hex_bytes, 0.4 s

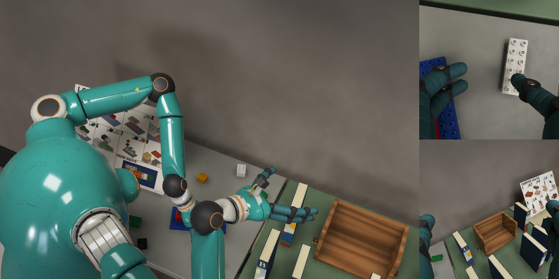R 238 903 804, 82 21 53, 53 4 -85, 126, tips 0 -75 146, 12 74 147, -12 74 147. L 73 1362 1011, 46 88 -12, -32 4 -95, 51, tips 0 35 146, 12 -33 147, -12 -33 147. Base. Camera 1439, 4 68 73, 100 -6 0

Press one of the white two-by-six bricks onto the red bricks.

8008008008008008000008008008008008008008008008008819C48E26F97288EE980800800800800800800800800800800800800
